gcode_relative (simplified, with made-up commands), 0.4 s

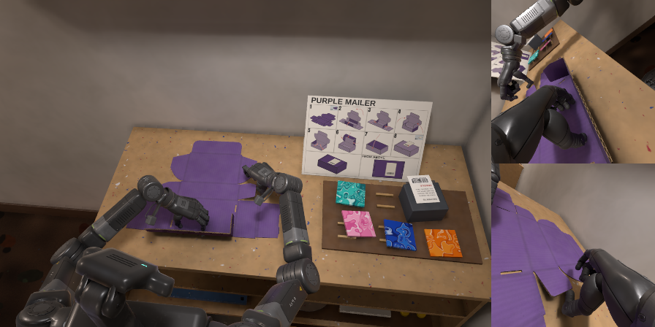R 681 -160 33, 25 25 -93, 65 68 36, 28, tips 16 17 106, 16 77 107, 6 43 75, -10 40 66, -21 39 60. L 493 32 17, 0 0 -100, -4 100 0, 62, tips 16 -7 124, 21 -86 125, 4 -83 124, -13 -86 121, -27 -88 109. Base. Camera -199 -300 1241, 62 11 -77, 12 -99 -5

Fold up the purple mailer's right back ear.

T1 G91 G1 X-0.2 Y17.6 Z23.1 A0.0 B0.0 C0.0 S27.0
T2 G91 G1 X-0.3 Y0.0 Z0.2 A0.0 B0.0 C0.0 S60.5
